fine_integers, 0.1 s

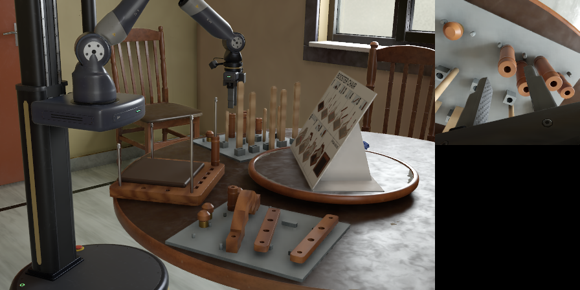R 433 321 136, 0 0 -100, -16 99 0, 41. Base. Camera 1184 -1518 535, -39 88 -27, 91 40 1
43335,32056,13564,2572,-31282,1,4144,0,0,0

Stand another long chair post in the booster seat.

43273,31979,11691,2573,-31280,5,4145,-6,-19,2
